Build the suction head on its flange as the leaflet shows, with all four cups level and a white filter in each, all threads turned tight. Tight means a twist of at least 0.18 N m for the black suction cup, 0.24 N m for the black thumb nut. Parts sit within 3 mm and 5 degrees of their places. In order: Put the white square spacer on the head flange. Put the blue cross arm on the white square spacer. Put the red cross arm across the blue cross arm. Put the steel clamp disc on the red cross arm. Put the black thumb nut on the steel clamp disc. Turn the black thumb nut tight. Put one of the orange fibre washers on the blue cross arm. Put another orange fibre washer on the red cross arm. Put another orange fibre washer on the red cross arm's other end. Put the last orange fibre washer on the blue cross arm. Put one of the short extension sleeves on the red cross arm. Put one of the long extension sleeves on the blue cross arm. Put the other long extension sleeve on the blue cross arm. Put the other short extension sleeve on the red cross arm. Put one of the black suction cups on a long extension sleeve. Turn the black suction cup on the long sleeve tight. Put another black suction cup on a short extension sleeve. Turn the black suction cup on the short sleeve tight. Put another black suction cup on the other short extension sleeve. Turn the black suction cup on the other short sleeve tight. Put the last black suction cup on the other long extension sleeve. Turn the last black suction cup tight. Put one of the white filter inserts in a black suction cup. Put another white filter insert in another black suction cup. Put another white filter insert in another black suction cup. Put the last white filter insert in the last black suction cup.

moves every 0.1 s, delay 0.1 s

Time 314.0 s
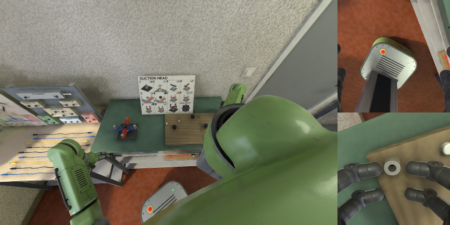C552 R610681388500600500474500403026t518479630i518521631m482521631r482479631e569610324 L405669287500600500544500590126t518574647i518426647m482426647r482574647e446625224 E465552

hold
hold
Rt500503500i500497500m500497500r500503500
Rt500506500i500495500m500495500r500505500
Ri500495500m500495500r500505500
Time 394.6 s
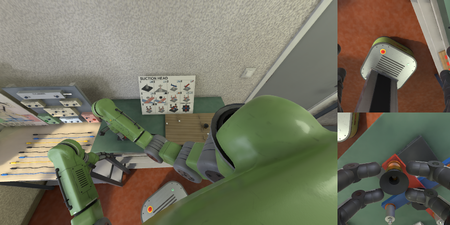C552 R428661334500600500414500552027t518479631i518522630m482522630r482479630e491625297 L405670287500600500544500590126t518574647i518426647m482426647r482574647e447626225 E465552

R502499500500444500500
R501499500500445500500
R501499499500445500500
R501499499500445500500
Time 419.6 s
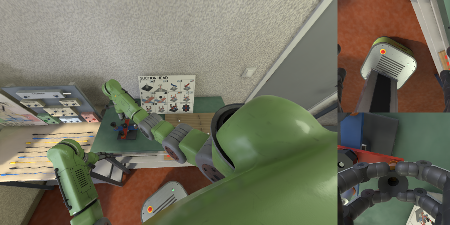C552 R427661368500600500472500596005t518489630i518510630m482509630r482490630e484610317 L405669287500600500544500590126t518574647i518426647m482426647r482574647e447625224 E465552

R500499498500496500500t500498500m500501500
R500499498500495500500i500501499m500502499r500499499
R500499498500490500500t500497499i500502499r500498499
R500499499500473500500t500493501i500507500m500508500r500493500
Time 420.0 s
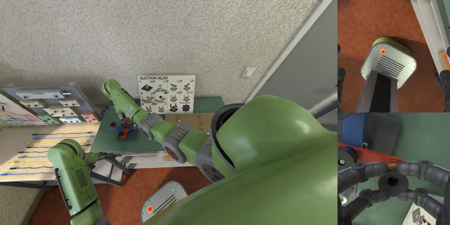C552 R427661368500600500466500594009t518487630i518512630m482511630r482488630e484610316 L405669287500600500544500590126t518574647i518426647m482426647r482574647e447625224 E465552

R500498499500455500500t500490500i500510500m500511500r500490500
R501498499501446500500t500494500m500511500r500490500
R501499499501444500500t500499500i500504500m500505500r500496500
R502499499500444500500m500500501r500500501
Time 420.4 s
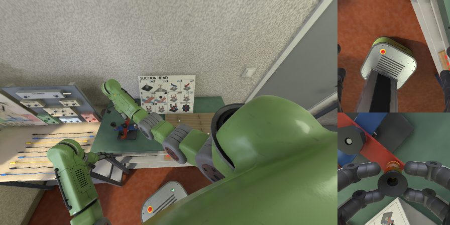C552 R427660368500600500422500563027t518478630i518521630m482521630r482479630e484609316 L405669287500600500544500590126t518574647i518426647m482426647r482574647e447625225 E465552

R502499499500444500500i500499500m500498500
R502499499500444500500
R501498499500444500500r500501500
R501498499500444499500
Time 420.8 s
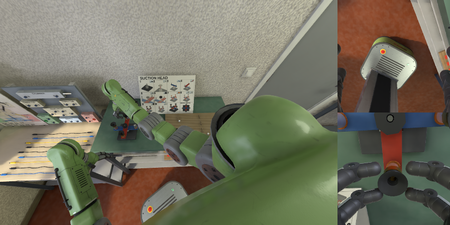C552 R427660368499600500401500487026t518479631i518521630m482521630r482478631e484608316 L405669287500600500544500590126t518574647i518426647m482426647r482574647e447625225 E465552

R501499499500444499500
R501499499500444500500
R501498499500444500500
R501498499500445500500
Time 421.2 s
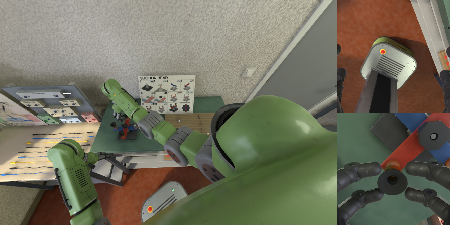C552 R427660368500600500441500419026t518479631i518521630m482521630r482479631e484606316 L405669287500600500544500590126t518574647i518426647m482426647r482574647e447625225 E465552

R501499499500444500500
R502499500500444500500
R502499499500444500500
R501499499500444500500
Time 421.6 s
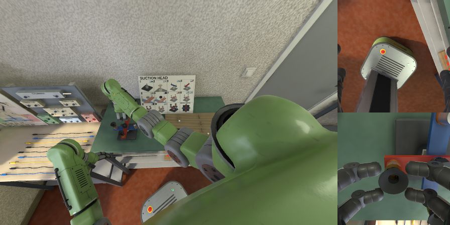C552 R427660368500600500517500401026t518479631i518521630m482521630r482479631e484603316 L405669287500600500544500590126t518574647i518426647m482426647r482574647e447625225 E465552

R501499499500444500500
R501498499500444501500
R501498499500444501500
R501499499500444500500e500489500 Le499501501
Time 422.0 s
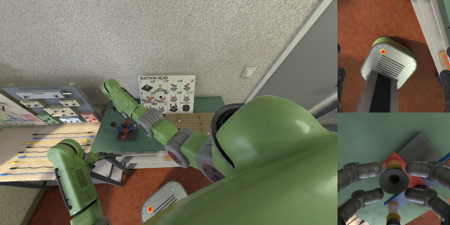C552 R427660368500600500583500444026t518479631i518521630m482521630r482479631e484601316 L405669287500600500544500590126t518574647i518426647m482426647r482574647e447625225 E465552

R501499499501444500500
R501498499501444500500
R502499499500444500500
R501498500500444500500e499496502
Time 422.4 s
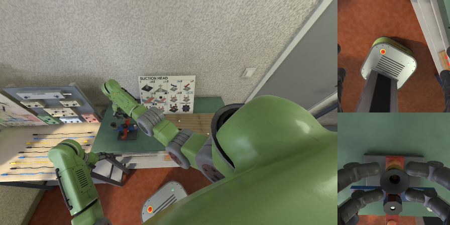C552 R427660368500600500598500521026t518479631i518521630m482521630r482479631e484598316 L405670287500600500544500590126t518574647i518426647m482426647r482574647e447626225 E465552

R501499500500444500500
R501499499500444500500e499500501
R501498499500448500500
R502499499500467500500
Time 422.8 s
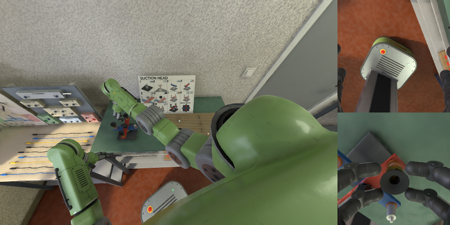C552 R426659368500600500553500585026t518479631i518521630m482521630r482479631e484596316 L405669287500600500544500590126t518574647i518426647m482426647r482574647e447626225 E465552

R501498499500487500500
hold
R501499499
Rt500502500i500498501m500498500r500503500
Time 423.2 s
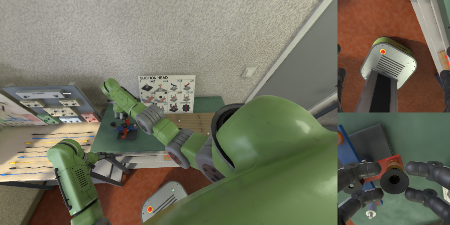C552 R427659368500600500526500597026t518479631i518521630m482521630r482479631e484595316 L405669287500600500544500590126t518574647i518426647m482426647r482574647e447626225 E465552

Rt500504500i500496501m500495500r500505500
R501500499500502500500t500504500i500495500r500505500
R501500499500503500500t500504500i500495500m500495500r500505500
R501500499500503501500t500503500i500495500m500501500r500505500
R501499499500503501500t500503500i500495500m500501500r500501500
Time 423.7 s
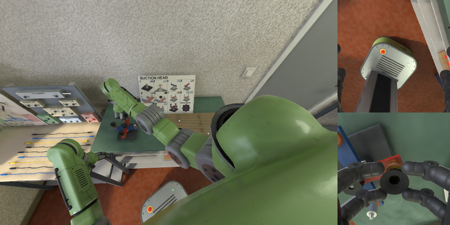C552 R427659368500600500528500596017t518484631i518516631m482517631r482484631e484595316 L405669287500600500544500590126t518574647i518426647m482426647r482574647e447626225 E465552

R501499499500506500500t500503500i500500499r500500499
R501499499500525500500t500503500
R501500499500545500500t500499500i500498499m500499500r500502499
R502500499500555500500t500501498i500494498m500495498r500505498
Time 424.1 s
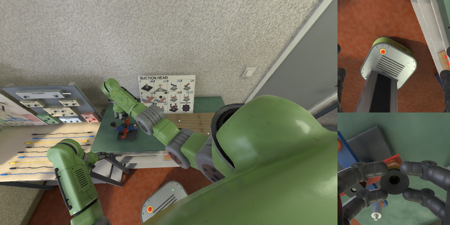C552 R426659368500600500543500590012t518487631i518515631m482518631r482484631e484596316 L405669287500600500544500590126t518574647i518426647m482426647r482574647e447626225 E465552

R502499499500557500500t500503497i500491496m500491496r500508496
R502499499500558500500t500505496i500490495m500490495r500510495
R501499499500558500500t500505498m500492496
R501498498500558500500t500504498m500492496
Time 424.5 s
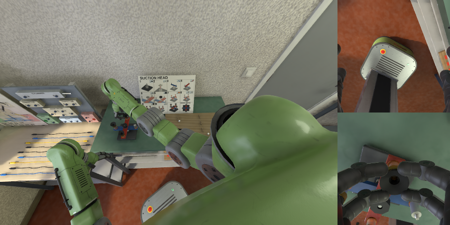C552 R427660368500600500595500531009t518487629i518512630m482516630r482486630e485600316 L405669286500600500544500590126t518574647i518426647m482426647r482574647e447626224 E465552

R501498498500558500500
R501498498500558500500
R500498498500557500500
R500498498501558500500
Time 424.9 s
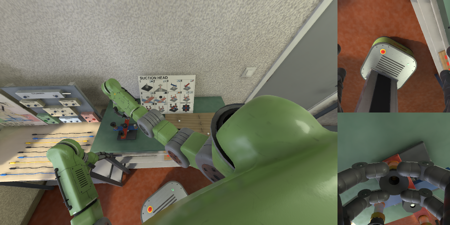C552 R427660368500600500587500451007t518488629i518511629m482515630r482487630e484603316 L405669286500600500544500590126t518574647i518426647m482426647r482574647e447626224 E465552

R500498498500558500500
R500498498500558500500
R500498498500558500500
R500498499500558500500
